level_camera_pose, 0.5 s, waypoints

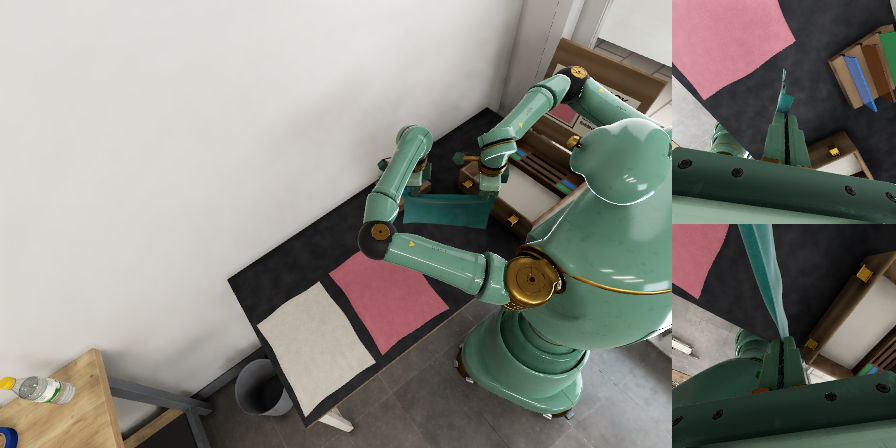R 260 914 639, 0 100 1, 22 -1 98, 3. L 68 915 680, 0 100 -2, 22 2 98, 2. Base. Camera 1203, -16 83 54, 98 19 0
R565729410500600501522499598003 L517729420500600498522502598002 B500500500

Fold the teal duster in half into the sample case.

R565729410501600501521499598005 L517729420499600498522502598005 B500509431
